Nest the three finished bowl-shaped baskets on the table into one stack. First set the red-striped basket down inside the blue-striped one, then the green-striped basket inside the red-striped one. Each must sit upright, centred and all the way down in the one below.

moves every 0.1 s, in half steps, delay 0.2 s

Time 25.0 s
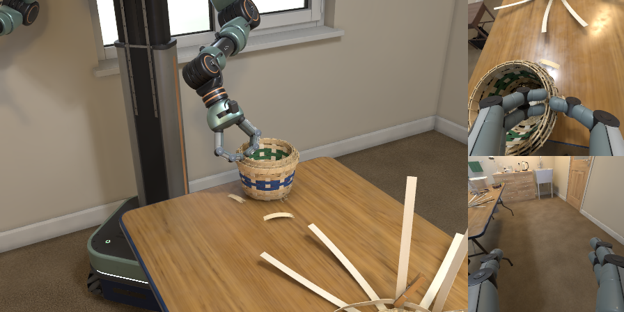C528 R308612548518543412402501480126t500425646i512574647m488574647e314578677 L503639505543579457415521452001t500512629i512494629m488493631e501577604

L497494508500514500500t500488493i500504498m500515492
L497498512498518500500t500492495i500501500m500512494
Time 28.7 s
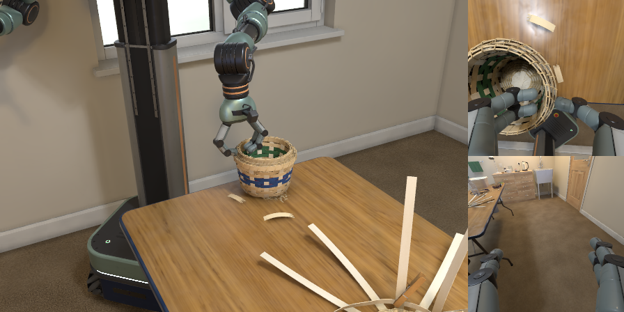C528 R308612548518543412402501480126t500425646i512574647m488574647e314578677 L500639510506600495410504457022t500520629i512481630m488481631e510567590

L500504500504500504500
L500504502504500504500
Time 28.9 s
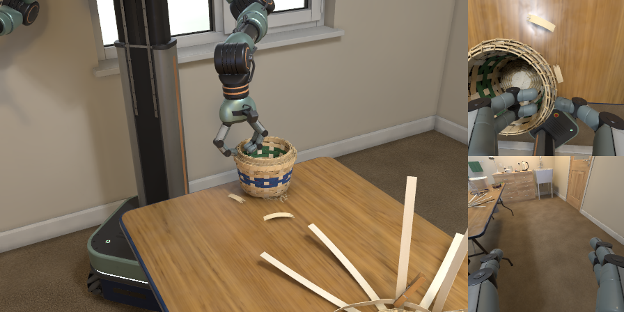C528 R308612548518543412402501480126t500425646i512574647m488574647e314578677 L500639510506600496410504457022t500520629i512481630m488481631e510567590

L500502502504500504500
hold
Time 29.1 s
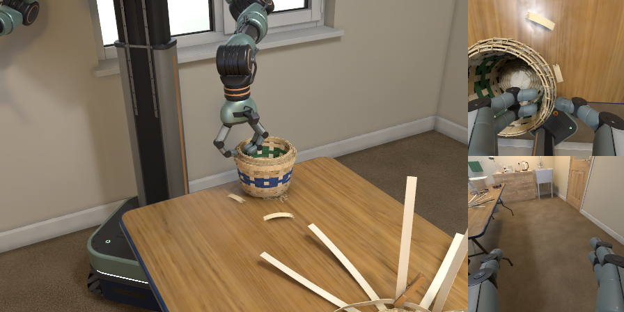C528 R308612548518543412402501480126t500425646i512574647m488574647e314578677 L500640510504600497410503457022t500520629i512481630m488481631e509567589

hold
L500498502
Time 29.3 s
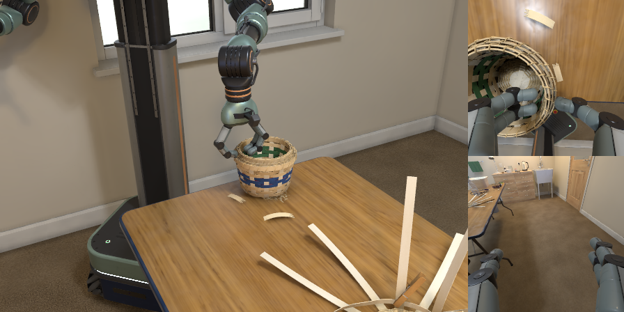C528 R308612548518543412402501480126t500425646i512574647m488574647e314578677 L500640510503600499410502457022t500520629i512481630m488481631e509567588

Lt500494500i500505500m500505500
hold
Li500505500m500505500
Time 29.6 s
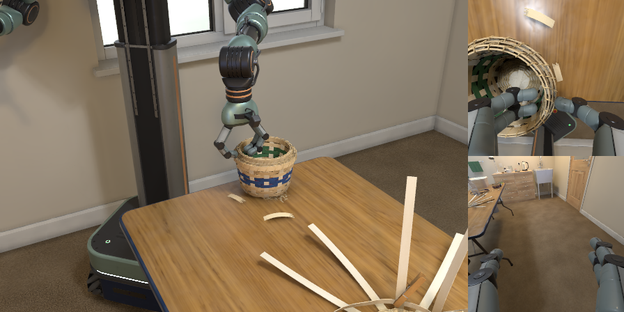C528 R308612548518543412402501480126t500425646i512574647m488574647e314578677 L500640510502600499410502457022t500520629i512481630m488481631e509567588

Lt500497500i500505500m500505500
Li500505500m500505500
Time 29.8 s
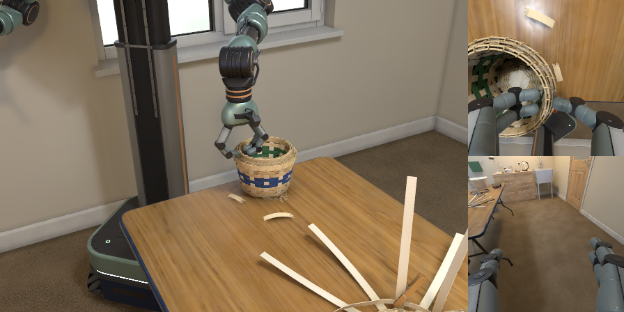C528 R308612548518543412402501480126t500425646i512574647m488574647e314578677 L500640510502600499410502457015t500516629i512484630m488484631e509567588

Lt500497500i500505500m500505500
Lt500497500i500505500m500505500
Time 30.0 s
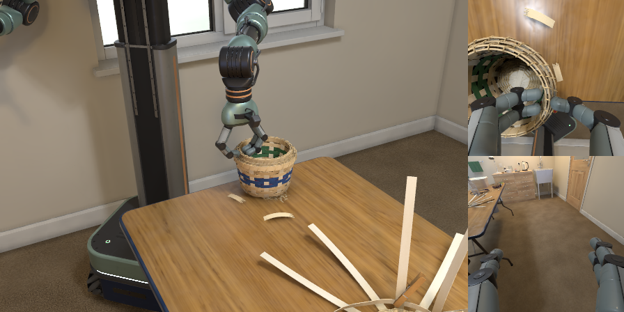C528 R308612548518543412402501480126t500425646i512574647m488574647e314578677 L500640510502600499410502457010t500514629i512487630m488486631e509567588

Lt500501500i500502500m500505500
Lt500498498i500503498m500503498
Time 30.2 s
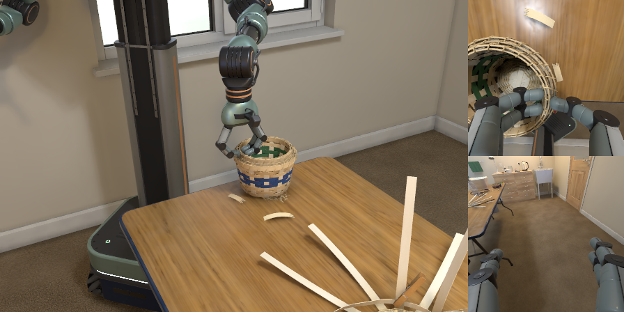C528 R308612548518543412402501480126t500425646i512574647m488574647e314578677 L500640510502600499410502457006t500513629i512490631m488489631e509567588

Lt500491494i500507495m500507495
Lt500484489i500512492m500511492
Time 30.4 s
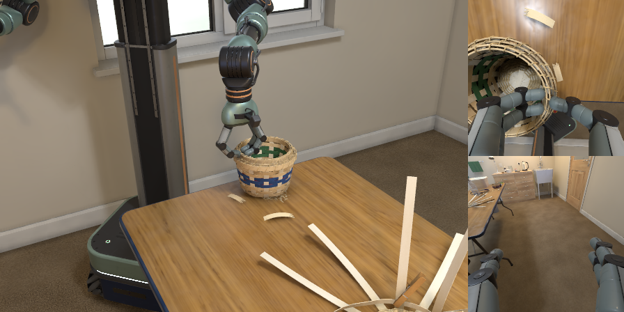C528 R308612548518543412402501480126t500425646i512574647m488574647e314578677 L500640510502600499410502457005t500513630i512491631m488491632e509567588

Lt500484489i500513492m500512492
Lt500484489i500514491m500513491
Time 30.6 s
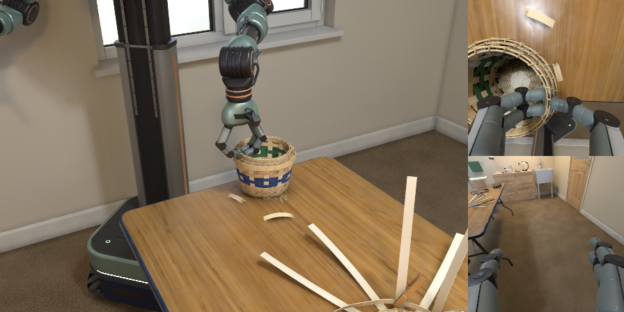C528 R308612548518543412402501480126t500425646i512574647m488574647e314578677 L500640510502600499410502457004t500513629i512491631m488492631e509567588

hold
Lt500484490m500514491
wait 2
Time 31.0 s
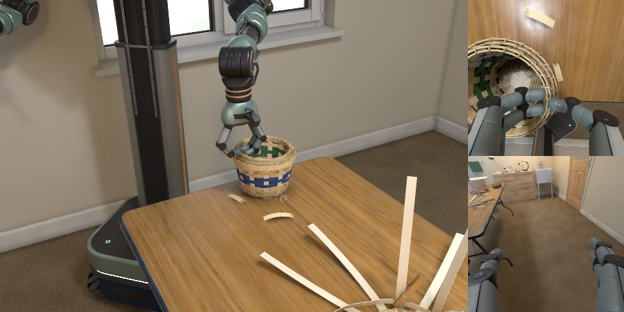C528 R308612548518543412402501480126t500425646i512574647m488574647e314578677 L500640510503600499410502457003t500512629i512491631m488492631e509567588

L500494502500500500500
L500490502502500498500
L502484502
L500484502500500498500
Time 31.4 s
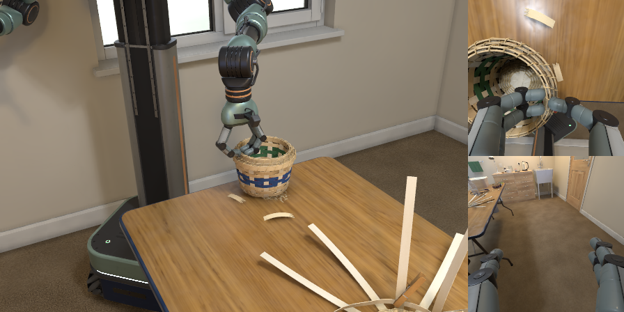C528 R308612548518543412402501480126t500425646i512574647m488574647e314578677 L500640510503600499410502457003t500511629i512491631m488492631e509567588

L500488502
hold
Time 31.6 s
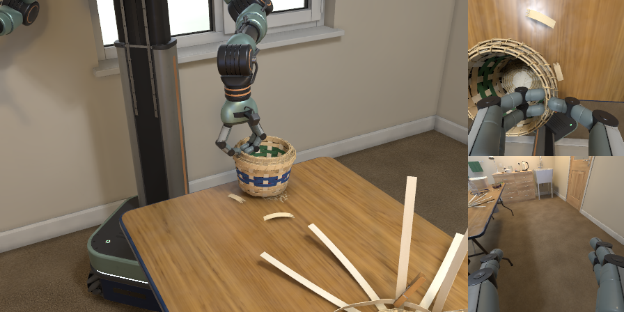C528 R308612548518543412402501480126t500425646i512574647m488574647e314578677 L500639510504600500410504457003t500511628i512491631m488492631e509567588

Li500516489
hold
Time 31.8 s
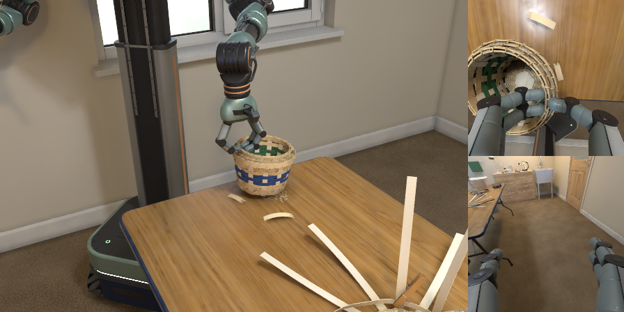C528 R308612548518543412402501480126t500425646i512574647m488574647e314578677 L500637510505600500410504457003t500511628i512491631m488491631e509567588

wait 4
L498496502
hold
hold
L500498502
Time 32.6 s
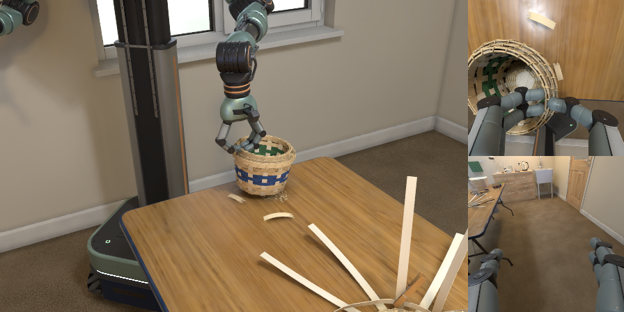C528 R308612548518543412402501480126t500425646i512574647m488574647e314578677 L500637510505600500410504457003t500511628i512491631m488491631e509566588

L500498502502500498500
L500498502503500492500t500486491
L500498502505500489500
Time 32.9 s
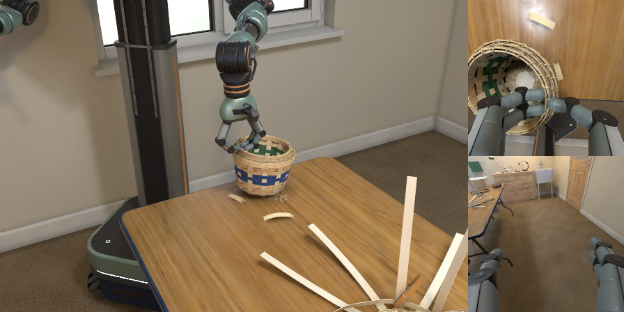C528 R308612548518543412402501480126t500425646i512574647m488574647e314578677 L500637510505600500410504457003t500511628i512491631m488491631e509567588

L500498502505500489500
L500498502505500489500
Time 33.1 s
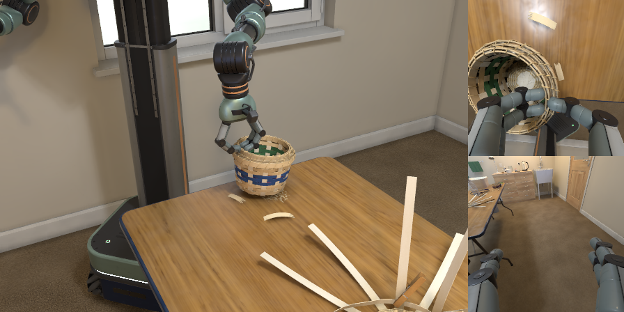C528 R308612548518543412402501480126t500425646i512574647m488574647e314578677 L500637510508600502410508457003t500511628i512491631m488492631e508567587

L500498502505500489500
L500496502505500490500
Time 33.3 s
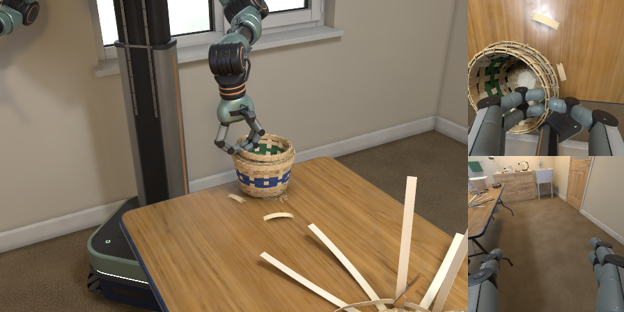C528 R308612548518543412402501480126t500425646i512574647m488574647e314578677 L500637510512599504410513458003t500511628i512491631m488492631e506569586

hold
hold
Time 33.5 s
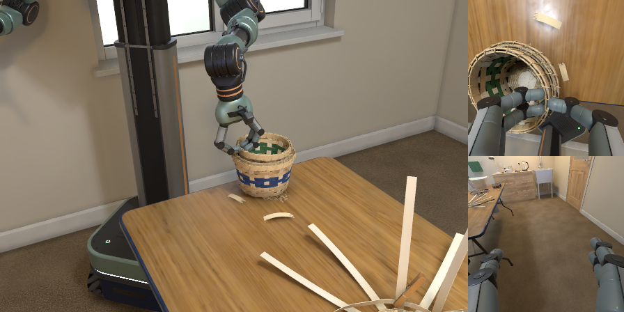C528 R308612548518543412402501480126t500425646i512574647m488574647e314578677 L500637510516599506411517458003t500511628i512491631m488492631e503570585

hold
L502498500500494500500t500486492i500517488m500514490
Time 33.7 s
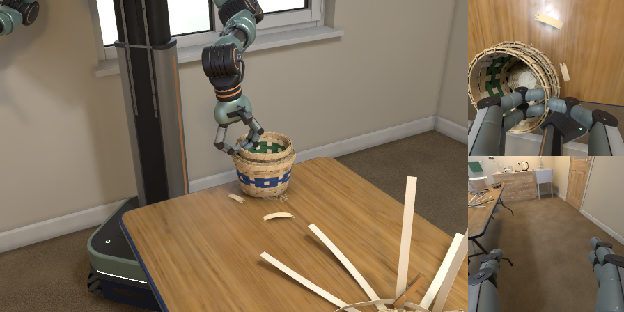C528 R308612548518543412402501480126t500425646i512574647m488574647e314578677 L500637510517598507411518458003t500511628i512491631m488492631e502571584

L502498496500486500500
L505498492498478500500
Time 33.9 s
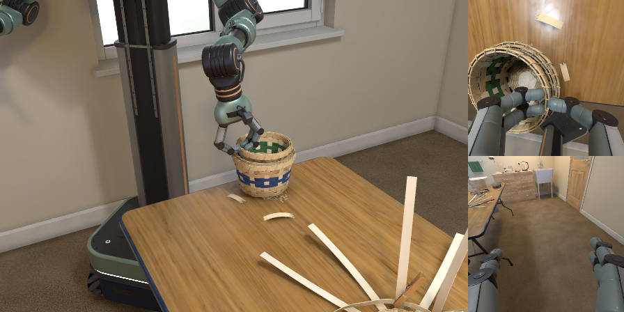C528 R308612548518543412402501480126t500425646i512574647m488574647e314578677 L500637510517598507411518458003t500511628i512491631m488492631e502571584

L507498489498474500500
L509498489500472500500
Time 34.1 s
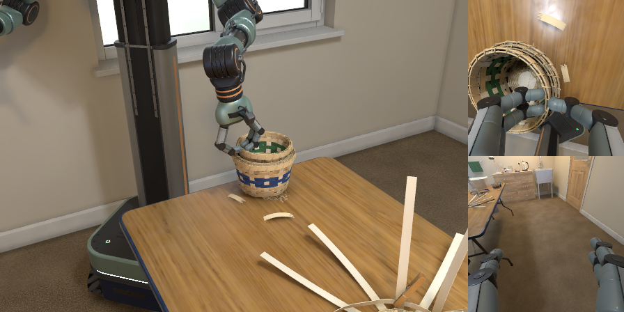C528 R308612548518543412402501480126t500425646i512574647m488574647e314578677 L501637509517598508414518452003t500511628i512491631m488492631e502570583

L507500491500476500500
L504504496500484500500
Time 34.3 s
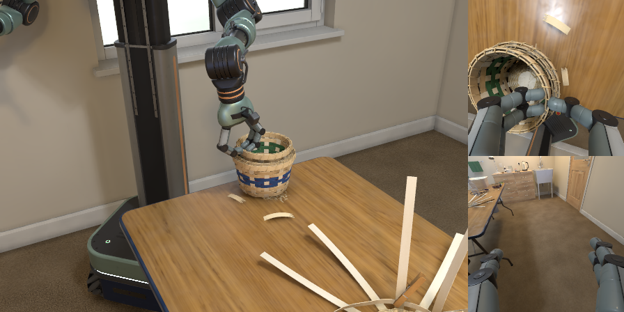C528 R308612548518543412402501480126t500425646i512574647m488574647e314578677 L502637508516598509419518444003t500511628i512491631m488492631e501570582

L504508500500490498500
L502508502
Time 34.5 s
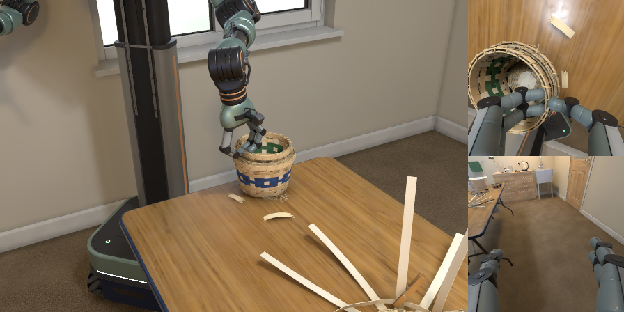C528 R308612548518543412402501480126t500425646i512574647m488574647e314578677 L502638507515598510424518437003t500511628i512491631m488492631e500570580

L500508502
hold
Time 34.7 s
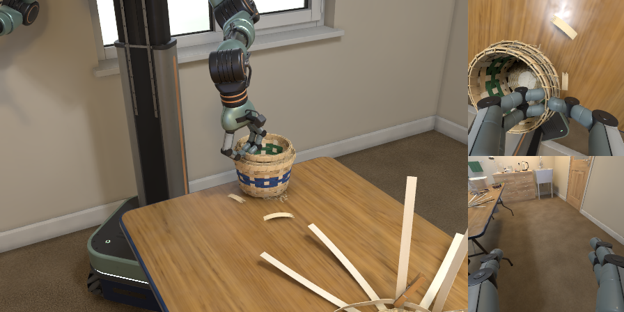C528 R308612548518543412402501480126t500425646i512574647m488574647e314578677 L503639507515598511426519435003t500511628i512491631m488492631e499570579

hold
hold
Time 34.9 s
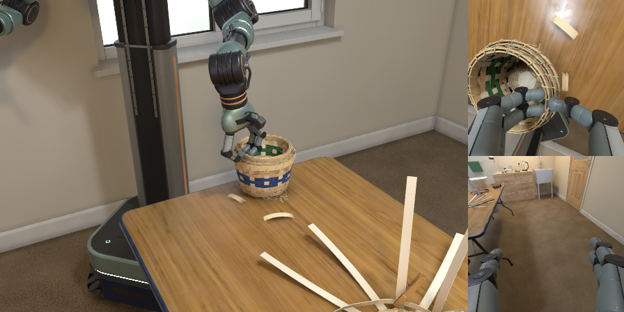C528 R308612548518543412402501480126t500425646i512574647m488574647e314578677 L502640507515598511426519435003t500511628i512491631m488492631e499570579

Lt500493497i500509494m500508495
Lt500501500i500501500m500501500
Lt500502500i500498500m500498500
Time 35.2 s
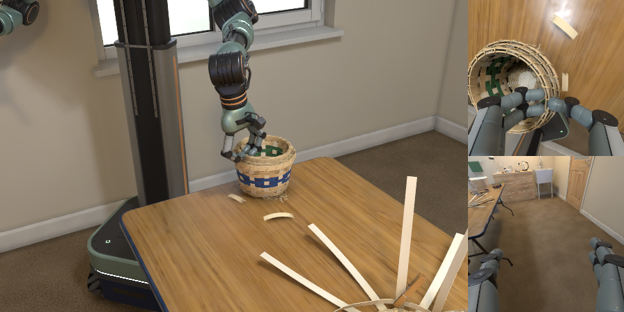C528 R308612548518543412402501480126t500425646i512574647m488574647e314578677 L502640507515598511426519435003t500511628i512491631m488492631e498570579

Lt500503500i500497500m500497500
Lt500503500i500495500m500496500
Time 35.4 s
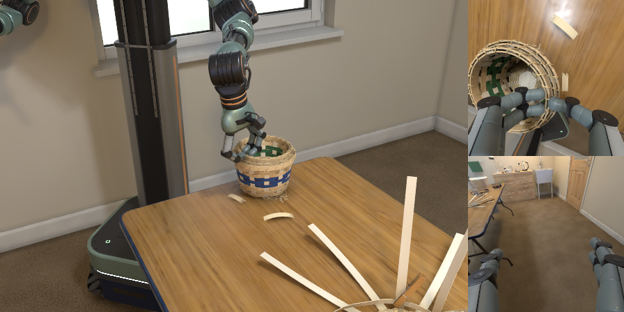C528 R308612548518543412402501480126t500425646i512574647m488574647e314578677 L502640507515598511426519435004t500512629i512491631m488491631e499570579

Lt500503500
Lt500501500i500497500m500496500
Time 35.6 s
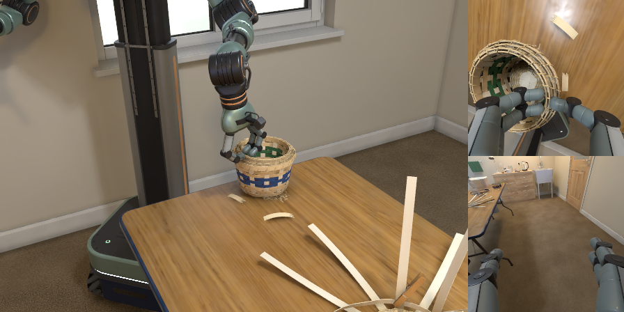C528 R308612548518543412402501480126t500425646i512574647m488574647e314578677 L502640507515598511426519435007t500514629i512489631m488490631e499570579

Li500499499
L500494502t500506500i500493499m500492499
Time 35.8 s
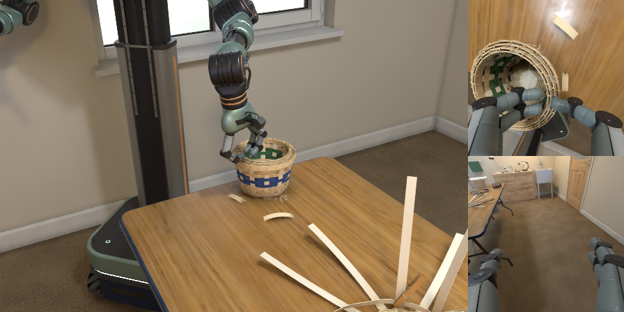C528 R308612548518543412402501480126t500425646i512574647m488574647e314578677 L503640507515598511426519435011t500515629i512486632m488488631e499570579

L500488502
L500478502498500500500t500506501
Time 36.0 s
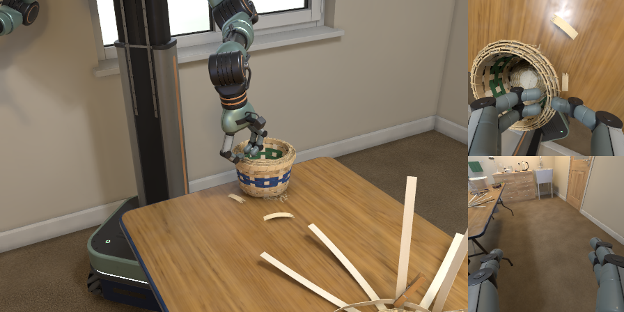C528 R308612548518543412402501480126t500425646i512574647m488574647e314578677 L503640507515598511426519435013t500515629i512485631m488485631e499570579

L500464504494500495500
L495448510487500489500
